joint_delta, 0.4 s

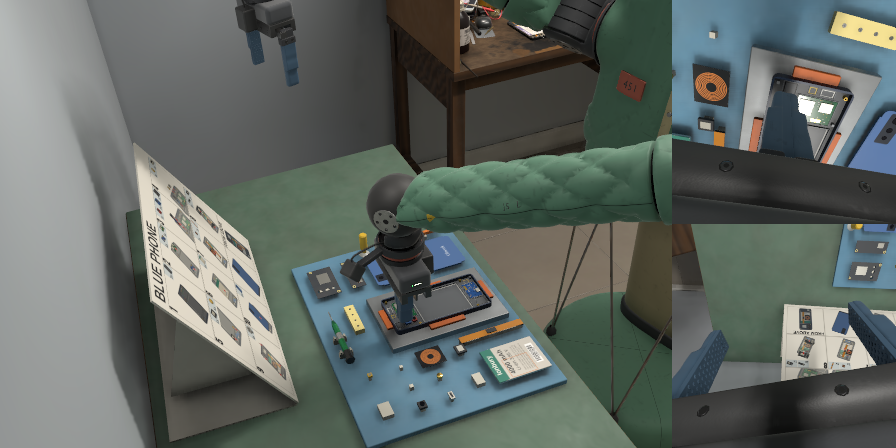R joints 129 47 -110 93 -64 97 -137, 783 -300 341, 0 0 -100, 0 100 0, 110. L joints 113 28 -119 97 109 -71 45, 804 67 53, 0 0 -100, -27 -96 0, 0. Torso joints 540. Camera 1264 716 829, -39 -70 -60, -83 55 -10

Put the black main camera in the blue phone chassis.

L508532495471508480429515
